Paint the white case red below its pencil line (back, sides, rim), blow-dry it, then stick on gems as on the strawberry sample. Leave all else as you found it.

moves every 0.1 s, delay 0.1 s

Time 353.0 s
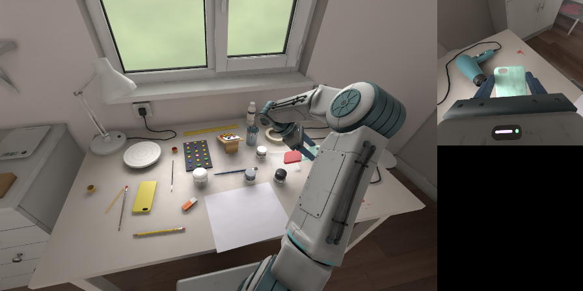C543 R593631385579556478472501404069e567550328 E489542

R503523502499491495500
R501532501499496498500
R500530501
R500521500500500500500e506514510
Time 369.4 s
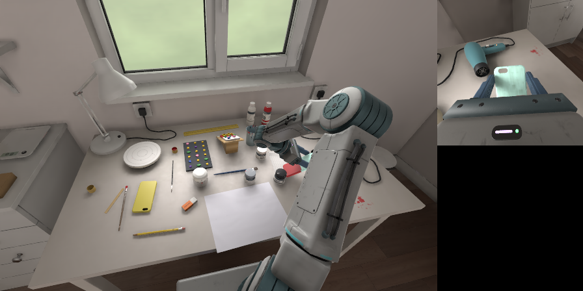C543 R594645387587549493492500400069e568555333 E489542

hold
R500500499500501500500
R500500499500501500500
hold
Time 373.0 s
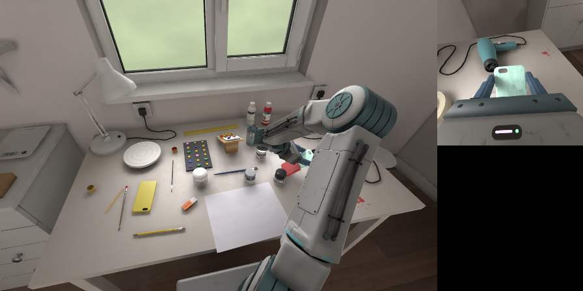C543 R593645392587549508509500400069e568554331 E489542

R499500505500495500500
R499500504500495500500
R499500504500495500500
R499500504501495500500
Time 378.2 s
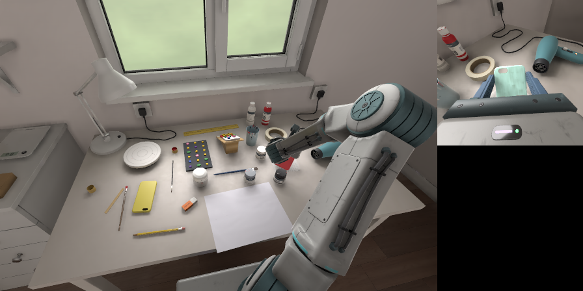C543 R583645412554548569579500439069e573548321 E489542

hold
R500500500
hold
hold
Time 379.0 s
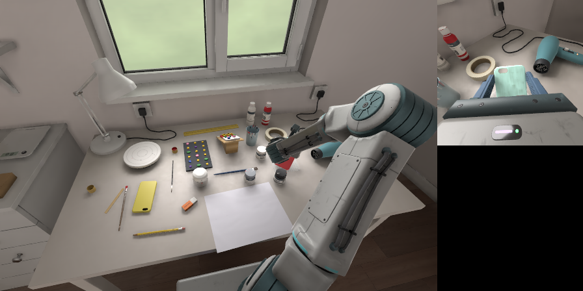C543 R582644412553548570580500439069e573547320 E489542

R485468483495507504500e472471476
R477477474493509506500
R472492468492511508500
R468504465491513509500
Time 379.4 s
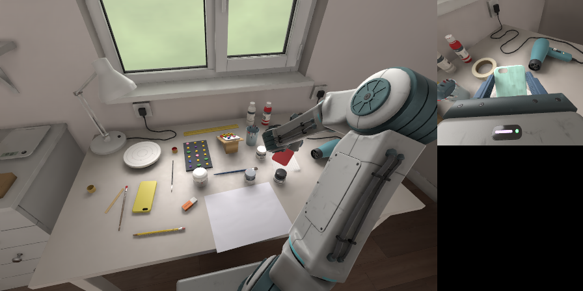C543 R577633405556555562574500433069e563537311 E489542

R466509463491514509500
R465512462491514510500
R465513462491514511500e490496497
R465514462492514511500e493497498
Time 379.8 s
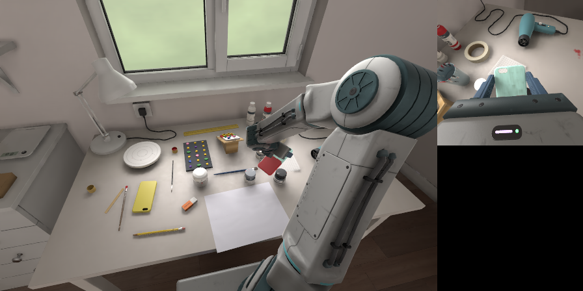C543 R561636388557571541558501419069e553532308 E489542

R464515462493514511500e494498499
R463516462493513512500e494499500
R464517462494514512500e496499501
R464518463494514512500e497500503
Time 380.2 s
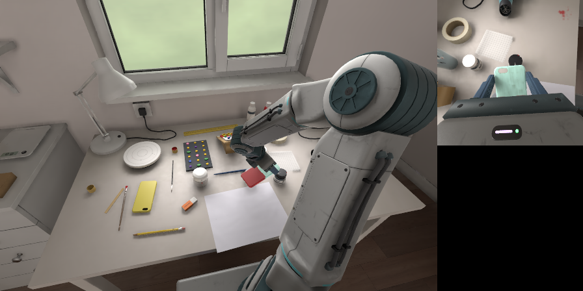C543 R548641374552582526544501410069e551531307 E489542

R464519464495513512500e499501505
R468524468496512511500
R474530473497510510500
R482534482498507507500
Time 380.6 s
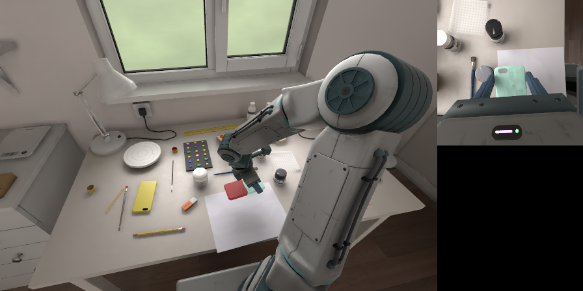C543 R533650360541590512526501403069e549532310 E489542

R490533490499504504500
R496527496
R499520499
R500512500
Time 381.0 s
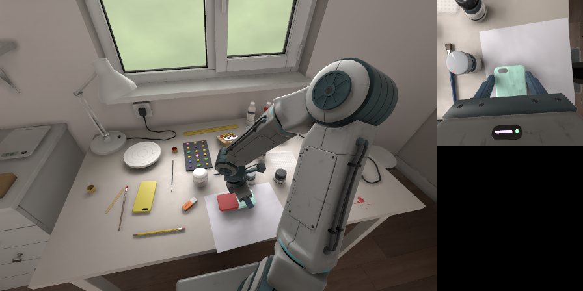C543 R528663354535593507519500402069e550538320 E489542

R500506500
hold
hold
R500501501
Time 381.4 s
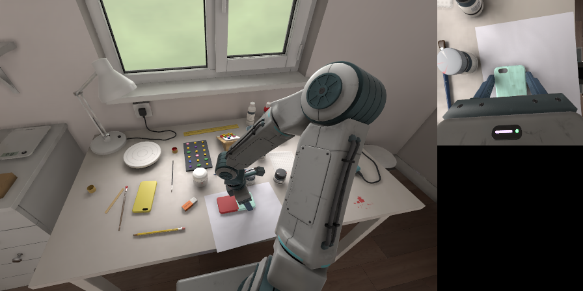C543 R528666354535593507519500402069e550540323 E489542

hold
R500501501500500500510
R500501501500500500508
hold
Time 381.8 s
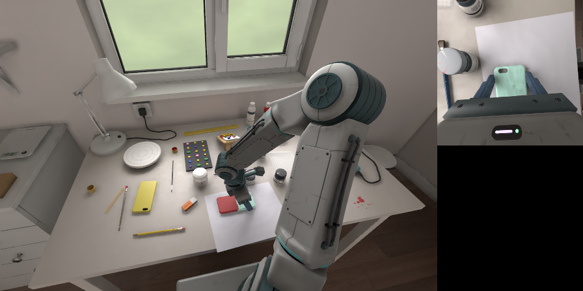C543 R528666354535593507519500402079e550540324 E489542

hold
R501500500500500500509
hold
R500499500
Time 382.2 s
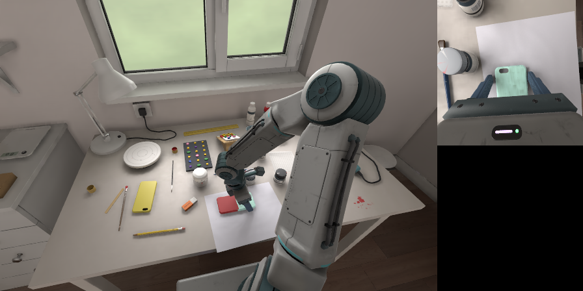C543 R528666355535593507519500402081e550540323 E489542

hold
R500498500
R499491499
R497480499e500489483
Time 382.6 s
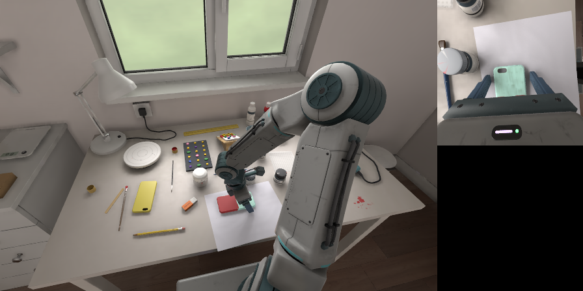C543 R528666354535593507519500402086e550539322 E489542

R490467498e496483472
R484460497e490479466
R483464496e488482470
R486475497
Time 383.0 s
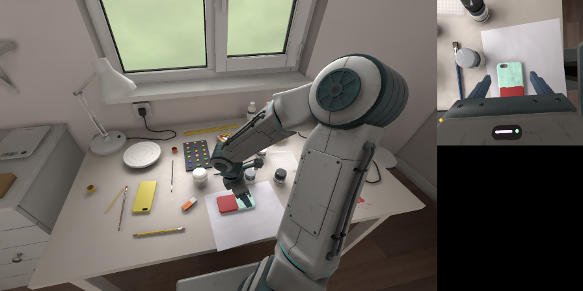C543 R524654354535593507519500402086e548533312 E489542

R493488499
hold
R500500500
hold
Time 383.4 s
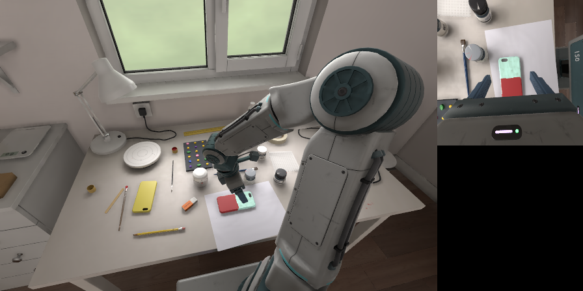C543 R520647353535593507519500402086e546530307 E489542

hold
hold
hold
R509500503500502501497
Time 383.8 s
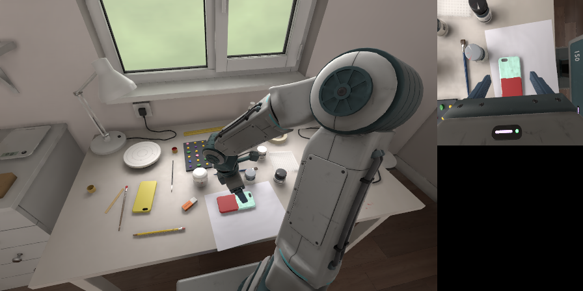C543 R520647353535593507519500402086e546530307 E489542

R520499507500506502490
R534498513499511504500
R543497517499514506492
R549497520500515506500e527504493
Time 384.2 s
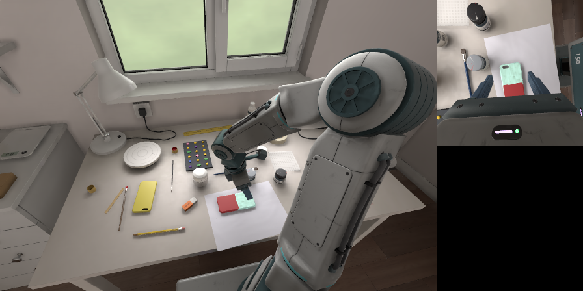C543 R530646357532595503508500400068e552530305 E489542

R550497520501515506493e529507495
R550497520501516506500
R550497520501516506493
R550497520501515505500
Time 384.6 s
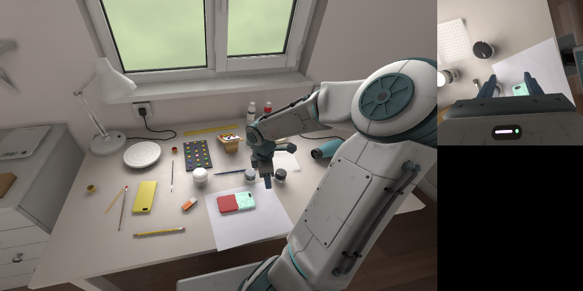C543 R551645365523597497486500401054e563533303 E489542

R550497521501515505492
R550497521502516506500e529515502
R550497521502516506493e530517502
R550497521503516505500e528518503
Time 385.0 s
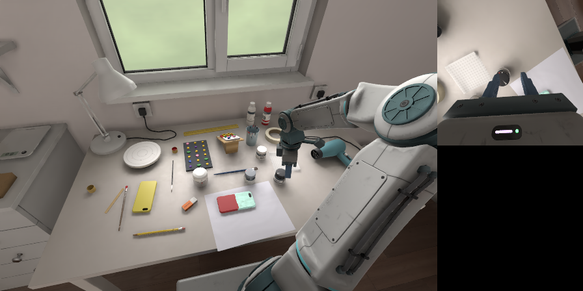C543 R570644373515599495466500406046e572537303 E489542

R549496522503515504493
R550496522503515505500
R550497522504516505493
R550497522504516504500
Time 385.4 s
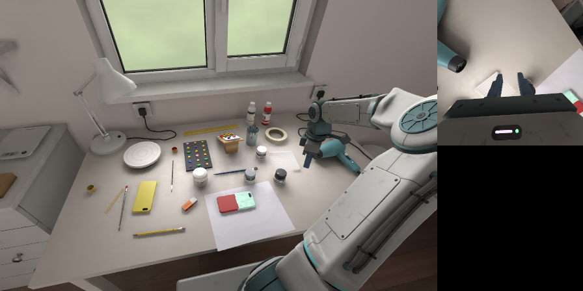C543 R590642382506600496446500416032e583545305 E489542

R550496522504516504492e523525509
R550497522504515504500
R551497522505515504493
R550497523505516503500
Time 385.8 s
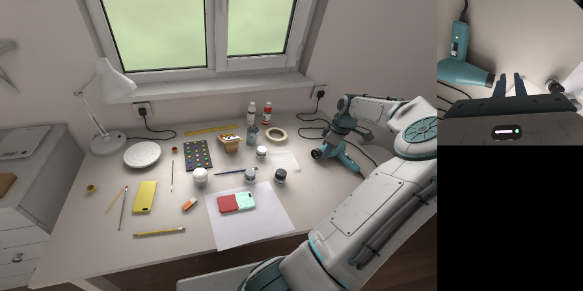C543 R612641391499600501428500430017e592556309 E489542

R550497523505516503496
R550497523505516503500
R549496522505515503495
R539497517504512502500
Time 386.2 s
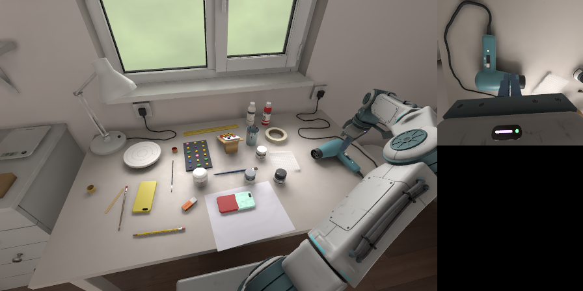C543 R633640400494599508414499449003e598569317 E489542

R527498512503508500500
R514498506502504499500
hold
R501499500501500500500
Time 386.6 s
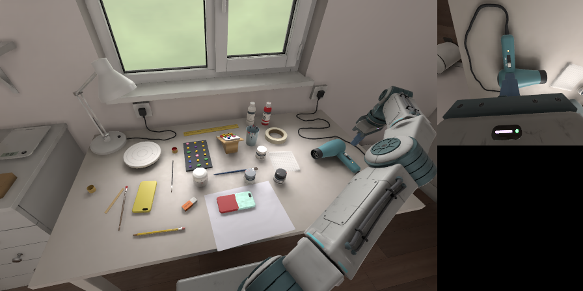C543 R645639405494599513408500460000e600580324 E489542

hold
hold
hold
R500500500
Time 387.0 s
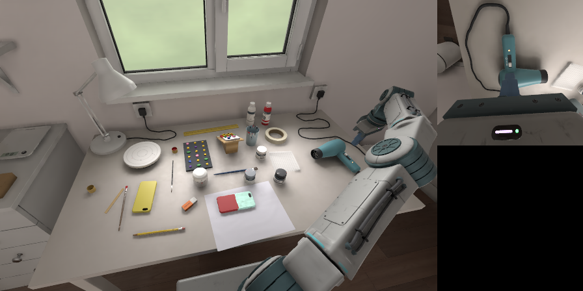C543 R645639405494599514408500460000e600580324 E489542

hold
hold
R500506500
R500513501
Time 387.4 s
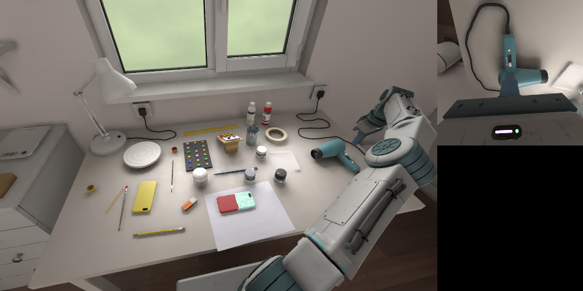C543 R645639405494599514408500460000e600580324 E489542

R500522501
R499528501
R499528502e506511499
R499523503e505511500
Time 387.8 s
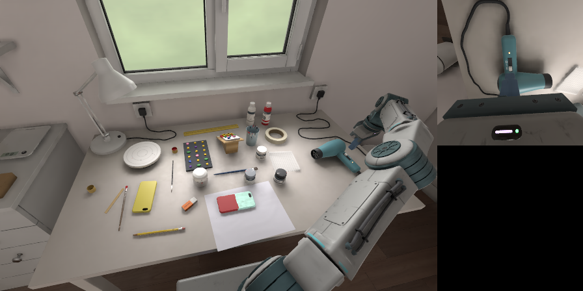C543 R645647406494599514408500460000e601582324 E489542

R499517502
R499512501
R499508501
R500505501
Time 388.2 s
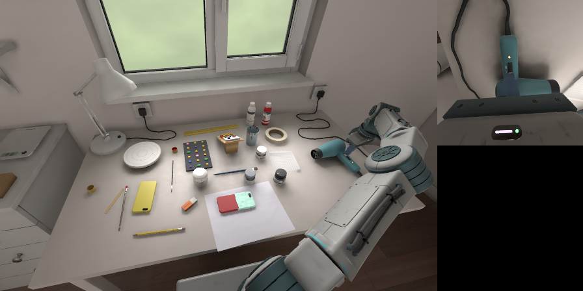C543 R645655407494599514408500460000e603586324 E489542

hold
R500506501
hold
hold
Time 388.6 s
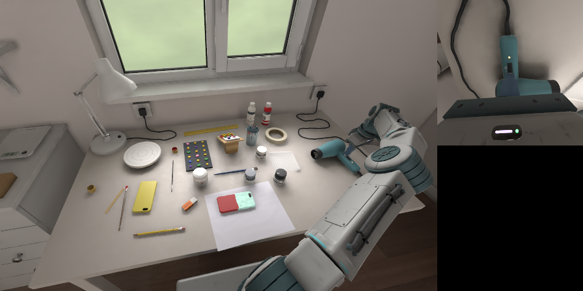C543 R645655407494599514408500460000e603586324 E489542

hold
hold
R500507501
hold
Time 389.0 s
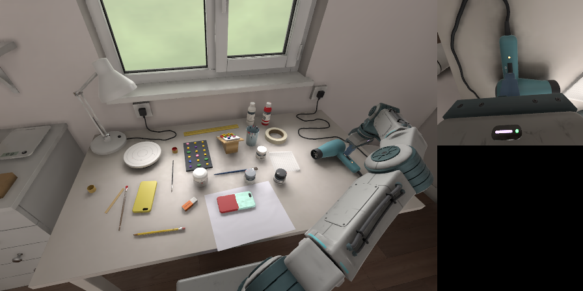C543 R645655407494599514408500460000e603586324 E489542

hold
R500507500
R501508498
R502508495
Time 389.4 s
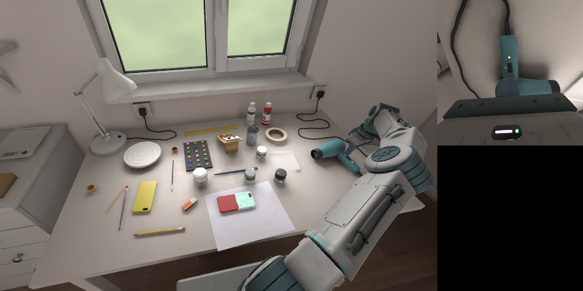C543 R645655407494599515408500460000e603586324 E489542

R503509493
R503509492
R503509492
R503508494
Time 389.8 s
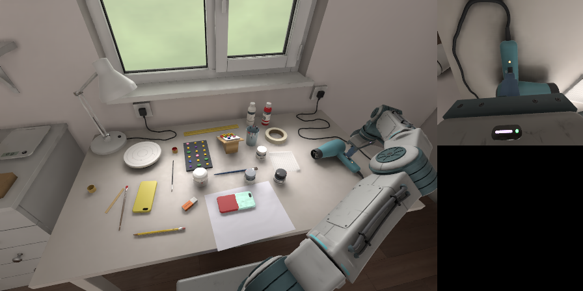C543 R646655404494599515408501460000e604585322 E489542

R502508496
R501505498
R501501499
R500493500
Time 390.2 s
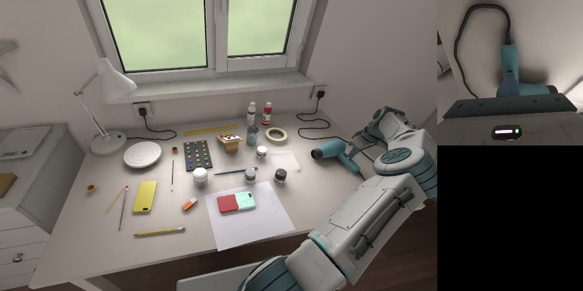C543 R647656403494599515408500460000e605584320 E489542

R499483502
R498472504
R497469506
R498474506
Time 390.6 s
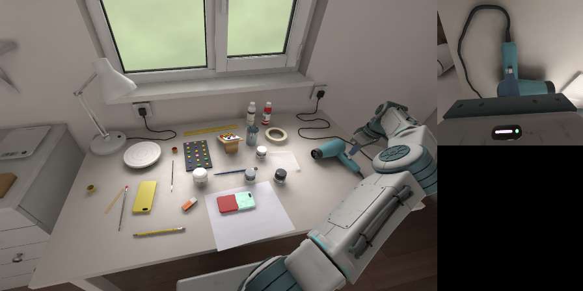C543 R646650403494599514408500460000e603582321 E489542

R498483504
R499492501
R499497500
hold
